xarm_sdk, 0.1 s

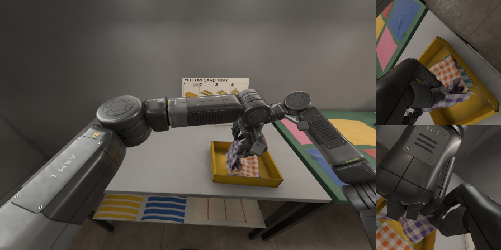R 502 -191 998, 1 31 -95, 4 95 31, 0, tips 19 40 124, 21 54 126, 8 49 126, -13 47 122, -28 49 109. L 426 -187 985, 25 29 -92, 4 95 31, 0, tips 12 -40 125, 21 -52 126, 5 -53 127, -13 -47 122, -27 -49 109. Base. Head 2 34. Camera 117 0 1360, 79 3 -62, 4 -100 0
right.set_servo_cartesian([502.2, -191.4, 998.3, 162.0, -0.1, 177.6])
right.set_gripper_position(0)
right.move_thumb(18.7, 39.9, 124.1)
right.move_index(20.6, 54.0, 125.6)
right.move_middle(7.8, 49.2, 125.7)
right.move_ring(-12.8, 46.6, 121.8)
right.move_little(-27.8, 48.9, 109.4)
left.set_servo_cartesian([426.3, -186.7, 985.1, 161.3, 12.9, 173.1])
left.set_gripper_position(0)
left.move_thumb(12.5, -40.4, 125.3)
left.move_index(21.0, -51.6, 126.0)
left.move_middle(5.0, -52.8, 126.5)
left.move_ring(-12.6, -47.2, 121.7)
left.move_little(-27.4, -49.3, 109.5)
base.move(0.0, 0.0, 0.0)
head.move(2.1, 34.1)

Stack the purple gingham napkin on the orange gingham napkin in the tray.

right.set_servo_cartesian([502.9, -191.3, 997.9, 162.0, 0.0, 177.6])
right.move_thumb(20.1, 74.9, 105.4)
right.move_index(19.4, 33.0, 116.2)
right.move_middle(5.0, 38.4, 120.2)
right.move_little(-27.6, 49.5, 109.3)
left.set_servo_cartesian([427.9, -186.0, 978.1, 161.5, 13.3, 173.2])
left.move_thumb(20.1, -82.3, 102.7)
left.move_index(18.9, -27.8, 114.9)
left.move_middle(5.0, -39.9, 119.3)
left.move_ring(-11.5, -42.5, 119.4)
left.move_little(-27.2, -49.5, 109.3)
head.move(1.9, 34.1)
